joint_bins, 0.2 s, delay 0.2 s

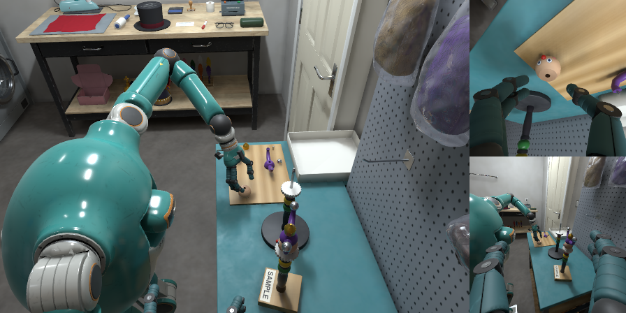R joints 15 45 61 127 -43 89 -120, 266 -306 411, 32 95 -7, 94 -31 13, 126, tips 0 -75 146, 12 74 147, -12 74 147. L joints 70 98 -79 132 -110 39 112, 399 285 78, 33 -27 -90, 62 78 0, 59, tips 0 39 146, 12 -37 146, -12 -37 147. Torso joints 457. Base. Camera 323 -564 934, 4 76 -65, 100 -6 -1

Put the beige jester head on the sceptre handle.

128 128 128 128 128 128 128 255 128 128 128 128 128 128 128 128 128 121 122 127 124 116 125 134 84 128 118 128 128 138 128 128 138 128 128 128 128 128
